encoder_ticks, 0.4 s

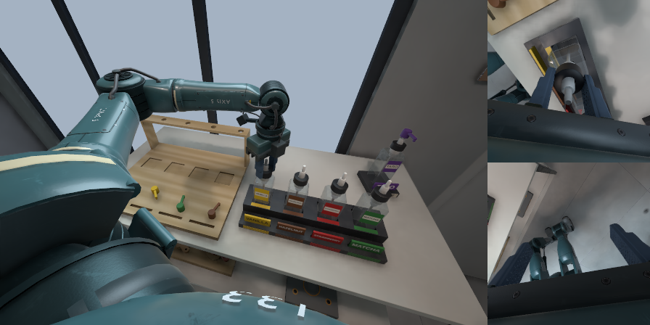R joints 141 75 -111 115 -66 110 -118, 339 -351 1151, 0 0 -100, -34 -94 0, 110. L joints 94 57 -95 108 -88 88 128, 440 257 974, 0 0 -100, 98 -22 0, 38. Torso joints 404. Base. Head 39 40. Camera 95 54 1341, 59 48 -65, 64 -77 0
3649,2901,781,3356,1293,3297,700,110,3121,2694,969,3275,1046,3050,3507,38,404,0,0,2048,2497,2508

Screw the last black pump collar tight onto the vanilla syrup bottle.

3649,2901,781,3357,1293,3297,700,110,3121,2694,969,3275,1046,3050,3329,32,404,0,0,2048,2496,2508
